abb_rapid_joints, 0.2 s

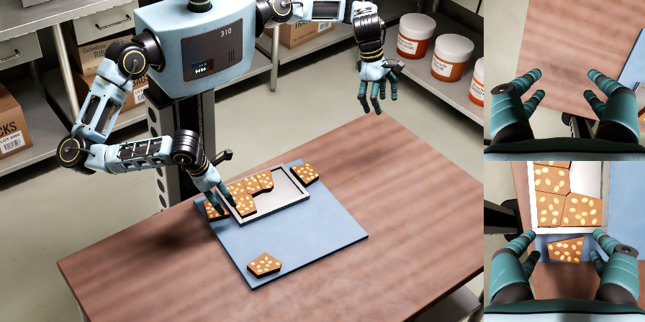R joints 21 49 -25 125 72 -93 55, 391 -163 71, 4 38 -92, 99 -11 0, 82, tips 19 -49 132, 19 49 132, -19 49 132, -19 -49 132. L joints 39 75 -23 126 72 -98 144, 446 341 200, 35 9 -93, 26 -97 0, 66, tips 19 41 131, 19 -41 131, -19 -40 131, -19 40 131. Torso joints 718. Base. Camera 1332 -731 1236, -60 41 -69, 56 83 1
T_ROB_R: MoveAbsJ [20.8,49.2,-25.4,125.0,71.9,-93.4,54.7], vmax, fine, tool0;
T_ROB_R: g_MoveTo 81.6;
T_ROB_R: Set_thumb [18.6,-49.3,132.2];
T_ROB_R: Set_index [18.6,48.5,132.3];
T_ROB_R: Set_middle [-18.6,48.6,132.3];
T_ROB_R: Set_ring [-18.6,-48.6,132.3];
T_ROB_L: MoveAbsJ [39.4,75.2,-23.3,126.1,72.2,-98.5,144.5], vmax, fine, tool0;
T_ROB_L: g_MoveTo 65.8;
T_ROB_L: Set_thumb [18.6,41.1,131.0];
T_ROB_L: Set_index [18.6,-40.9,131.2];
T_ROB_L: Set_middle [-18.6,-40.0,131.1];
T_ROB_L: Set_ring [-18.6,40.0,131.0];
Set_torso [717.6];
Set_base [0.0,0.0,0.0];

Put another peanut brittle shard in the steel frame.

T_ROB_R: MoveAbsJ [20.0,49.3,-25.8,124.6,71.1,-92.4,54.1], vmax, fine, tool0;
T_ROB_R: g_MoveTo 65.1;
T_ROB_R: Set_thumb [18.6,-39.3,132.2];
T_ROB_R: Set_index [18.6,33.5,132.3];
T_ROB_R: Set_middle [-18.6,33.6,132.3];
T_ROB_R: Set_ring [-18.6,-33.6,132.3];
T_ROB_L: Set_thumb [18.6,41.3,131.0];
T_ROB_L: Set_index [18.6,-40.8,131.2];
T_ROB_L: Set_middle [-18.6,-40.1,131.1];
T_ROB_L: Set_ring [-18.6,39.8,131.1];
Set_base [-0.1,-0.1,0.0];
